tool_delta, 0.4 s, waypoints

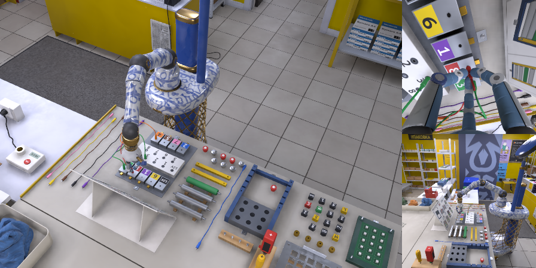R -270 1473 1163, -6 100 -2, -97 -6 -25, 8, tips 0 -11 146, 10 6 147, -11 6 147. Base. Camera 2382, 3 72 69, 100 -4 0

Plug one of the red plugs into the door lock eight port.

R499499501499500500499t500500500i499500500m502500499 B500500500
